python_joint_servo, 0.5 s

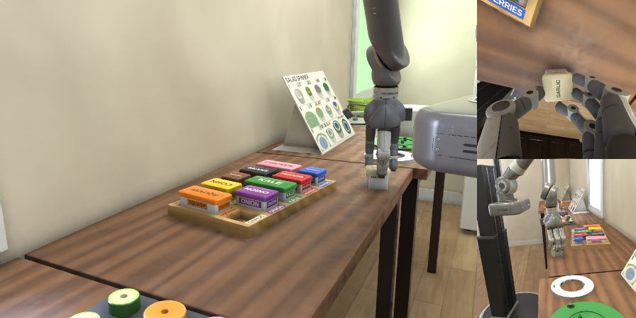R joints 5 43 -39 120 41 37 -29, 422 -300 921, 3 -5 -100, 48 -88 6, 49, tips 0 -33 175, 30 36 179, 0 39 179, -30 9 171. Torso joints 856. Base. Camera -97 770 1220, 67 -70 -24, -72 -69 -2
arm.servo_j([0.093, 0.744, -0.684, 2.096, 0.719, 0.640, -0.509])
arm.gripper.move(0.049)
arm.move_thumb(0.000, -0.033, 0.175)
arm.move_index(0.030, 0.036, 0.179)
arm.move_middle(0.000, 0.039, 0.179)
arm.move_ring(-0.030, 0.009, 0.171)
torso.move(0.856)
base.move(0.000, 0.000, 0.000)

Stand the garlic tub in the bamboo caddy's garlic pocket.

arm.servo_j([0.030, 0.687, -0.747, 2.110, 0.639, 0.691, -0.458])
arm.gripper.move(0.034)
arm.move_thumb(0.000, 0.005, 0.158)
arm.move_index(0.030, 0.007, 0.171)
arm.move_middle(0.000, 0.009, 0.170)
